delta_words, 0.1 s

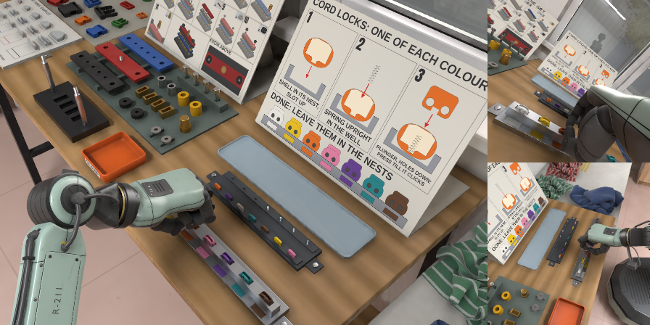R -94 669 548, 26 95 17, 80 -31 51, 0, tips 22 47 128, 25 64 131, 8 52 83, -13 50 73. Base. Camera 713, -1 70 72, 100 1 0

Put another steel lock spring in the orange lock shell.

R left 1 down 1 near 1 tipnear 1 tipleft 1 open 1t500503499i500498499m500500500r500500501 B500500500
